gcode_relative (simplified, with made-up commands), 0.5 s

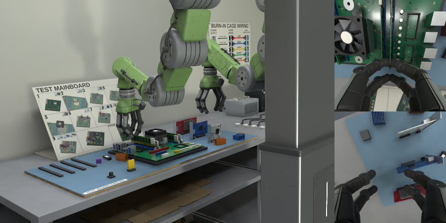R 492 -334 980, 0 0 -100, 26 97 0, 56, tips 19 -36 146, 18 36 147, -18 36 147, -18 -36 147. L 574 47 931, 7 -9 -99, -1 100 -9, 0, tips 19 6 147, 18 -7 147, -18 -6 145, -18 5 145. Base. Camera -613 968 1258, 72 -68 -16, -69 -72 -4

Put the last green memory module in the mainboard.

T1 G91 G1 X0.0 Y0.0 Z0.0 A0.0 B0.0 C0.0 S56.0
T2 G91 G1 X0.2 Y2.0 Z0.2
